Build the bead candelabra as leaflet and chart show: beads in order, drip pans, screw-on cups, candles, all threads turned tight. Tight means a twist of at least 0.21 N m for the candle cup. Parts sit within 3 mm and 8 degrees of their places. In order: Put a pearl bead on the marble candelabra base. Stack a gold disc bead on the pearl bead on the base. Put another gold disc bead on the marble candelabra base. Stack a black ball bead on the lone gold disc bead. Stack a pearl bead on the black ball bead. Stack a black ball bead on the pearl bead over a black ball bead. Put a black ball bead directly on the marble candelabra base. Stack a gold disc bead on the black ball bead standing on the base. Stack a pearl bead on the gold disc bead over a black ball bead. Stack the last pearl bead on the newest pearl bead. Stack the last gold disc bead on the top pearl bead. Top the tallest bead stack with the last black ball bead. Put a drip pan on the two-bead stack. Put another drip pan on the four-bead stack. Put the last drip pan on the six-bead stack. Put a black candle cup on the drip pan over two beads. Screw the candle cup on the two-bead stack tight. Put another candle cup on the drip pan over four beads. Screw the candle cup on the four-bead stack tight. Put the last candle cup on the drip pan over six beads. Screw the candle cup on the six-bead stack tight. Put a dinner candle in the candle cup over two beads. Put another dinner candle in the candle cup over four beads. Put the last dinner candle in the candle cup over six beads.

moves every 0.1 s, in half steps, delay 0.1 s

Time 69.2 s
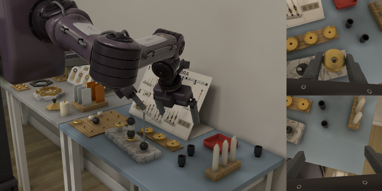C519 R532602508524590536584500445110e488531414 L504613561558580516526500403042e407579604

L509492489e515496494
Le506496497
L496498501
hold
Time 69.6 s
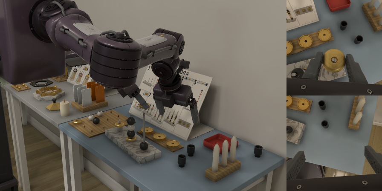C519 R532602508524590536584500445110e488531414 L505612559559580514524499403042e408579603

hold
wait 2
L496498502
hold
hold
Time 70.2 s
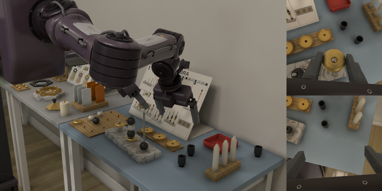C519 R532602508524590536584500445110e488531414 L505612560559580514524499403042e408579604

hold
L496512499502500500500
L496528499
L496528501
L496522501
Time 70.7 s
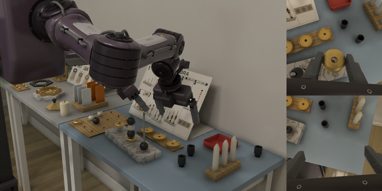C519 R532602508524590536584500445110e488531414 L505617559559580515524500403042e408576607

L496526501
L496536502
L498554500
L498570498e516474518
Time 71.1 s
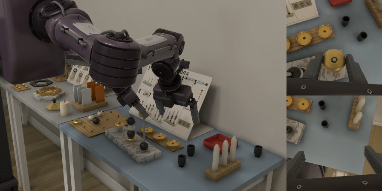C519 R532602508524590536584500445110e488531414 L505624559559580515524500403042e409573610

L496576501e520476512
L496576501
L496568501
L496556501
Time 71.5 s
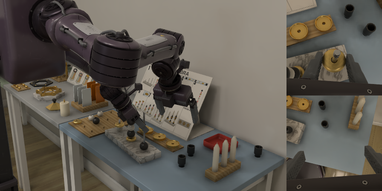C519 R532602508524590536584500445110e488531414 L505643560559580515524500403042e413570611

L496540501
L496528501500500498514
L498516498
L498506498
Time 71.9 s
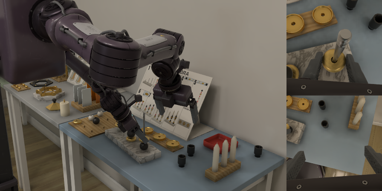C519 R532602508524590536584500445110e488531414 L505650560559579515524500403042e414570610

hold
hold
hold
hold
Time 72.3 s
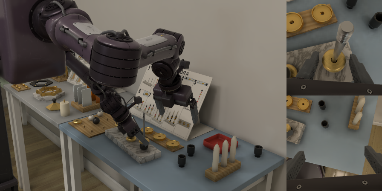C519 R532602508524590536584500445110e488531414 L505650559559579514524500403056e414570610

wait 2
L473488495
L445480493500500500488e479492525
L422478508e465482541
L413482531e450474551
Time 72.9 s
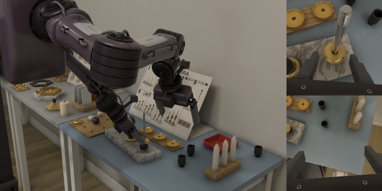C519 R532602508524590536584500445110e488531414 L497647559559579514524500403056e409568616

L416494555e445464556
L427502574e444456554
L434506583e442454550
L436506583e439452544
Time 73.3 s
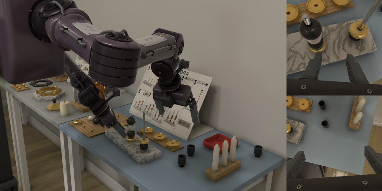C519 R532602508524590536584500445110e488531414 L480646572559579514524500403044e396559628

L436506583e436454536
L436506585500500502500e431456529
L439506589e430458523
L443506590e429464515
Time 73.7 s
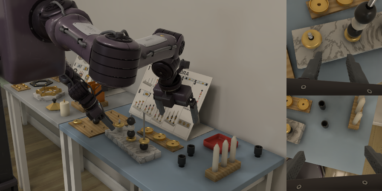C519 R532602508524590536584500445110e488531414 L467648592558580514524500403044e381549635

L449506591e418476505
L452506595e425476500
L454508597e443472499
L460504598e456472500
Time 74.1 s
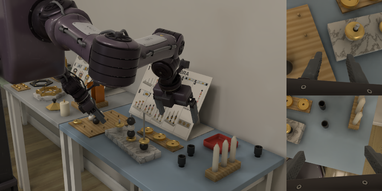C519 R532602508524590536584500445110e488531414 L456649613558580514524500403044e365542636

L462504598e466476498
L464506597
L464506597
L466504595
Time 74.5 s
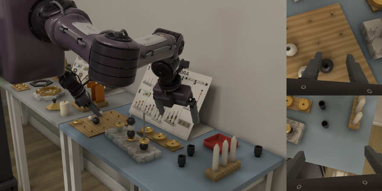C519 R532602508524590536584500445110e488531414 L448651635558580514524500403044e357538635

L471504584
L477502570
L482502549
L488500532
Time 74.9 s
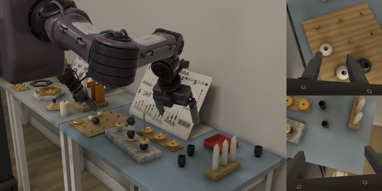C519 R532602508524590536584500445110e488531414 L443652653558580514524500403044e355537635

L494500515e506494503
hold
L500498498
hold
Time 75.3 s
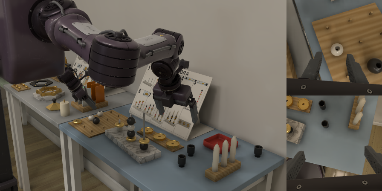C519 R532602508524590536584500445110e488531414 L442652656558580514524500403044e356536635

hold
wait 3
L499500496
hold
hold
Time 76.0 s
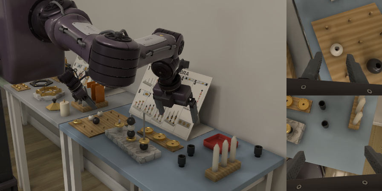C519 R532602508524590536584500445110e488531414 L442652655558580514524500403044e356536635

hold
L510514499
L520530499
L526536499
L524534501
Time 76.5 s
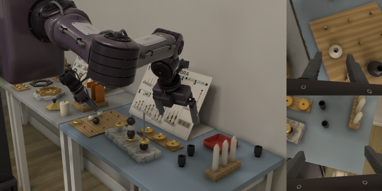C519 R532602508524590536584500445110e488531414 L445657655558580514524500403044e362540636

L518526502
L512518502500500500479
L506510501
L502504500
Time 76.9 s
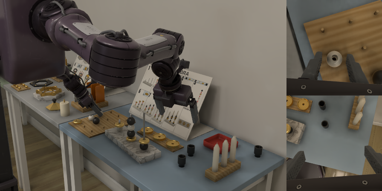C519 R532602508524590536584500445110e488531414 L449662656558580514524500403044e367544636

L498502500
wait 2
L500500498500500500493
hold
L498500498500500500504
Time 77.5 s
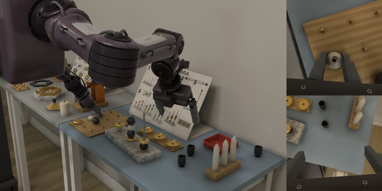C519 R532602508524590536584500445110e488531414 L450663656558580514524500403029e367544636

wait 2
L500472498
L503444492
L520432467e483464506
L534438439e493472505
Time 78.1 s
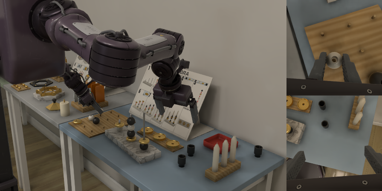C519 R532602508524590536584500445110e488531414 L451655654558580514524500403029e363539637

L546448421e504488503
L551460413e521496505
L553464412
L551464413
